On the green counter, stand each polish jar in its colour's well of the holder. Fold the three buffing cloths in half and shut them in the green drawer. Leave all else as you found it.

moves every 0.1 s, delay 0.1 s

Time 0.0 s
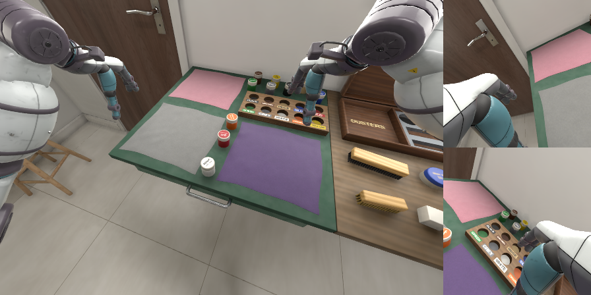C552 R560571349500600501501499600119t521486652i530630654m506630655e653564271 L425577362500600501499501400119t521513652i530370654m506370654e365595268

hold
B499502498
B497506495
B494511489
B491517483
B489523477
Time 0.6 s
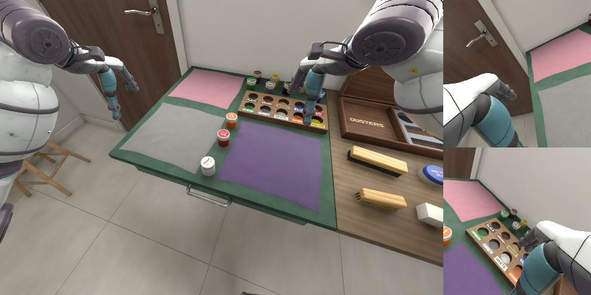C552 R560572349500600500501500600119t521486652i530630654m506630655e653564271 L425577362500600500499500400119t521513652i530370654m506370654e365595268

B486529472
B484533468
B483536465
B482538463
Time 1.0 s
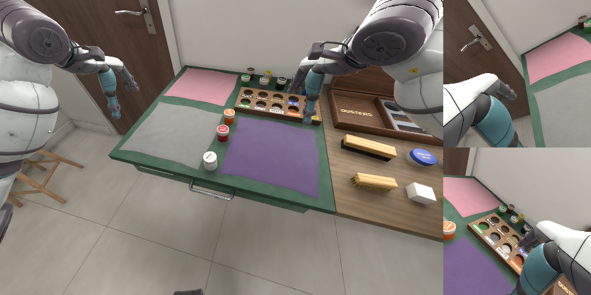C552 R560571349500600501501499600119t521486652i530630654m506630655e653564271 L425577362500600500499500400119t521513652i530370654m506370654e365595268

B481540462
B481540461
B482540462
B482538463
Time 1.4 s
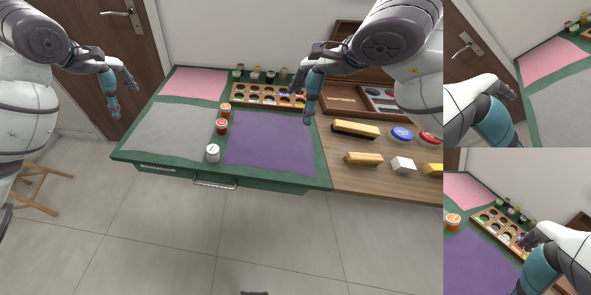C552 R560571349500600501501499600119t521486652i530630654m506630655e653564271 L425577362500600501499501400119t521513652i530370654m506370654e365595268

B483535465
B485532468
B487528473
B489523478
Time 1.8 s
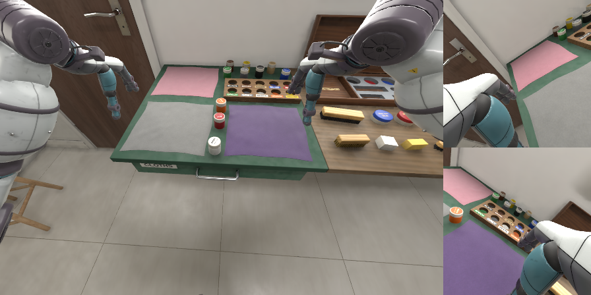C552 R560571349500600501501499600119t521486652i530630654m506630655e653564272 L425577362500600501499501400119t521513652i530370654m506370654e365595268

B491517484
B494511489
hold
hold
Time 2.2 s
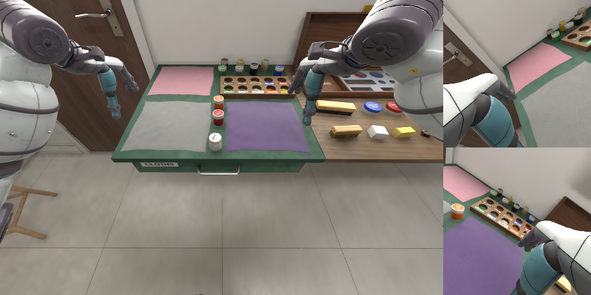C552 R560571349500600501502499600119t521486652i530630654m506630655e654564272 L425577362500600501499501400119t521513652i530370654m506370654e366595268

hold
hold
hold
hold
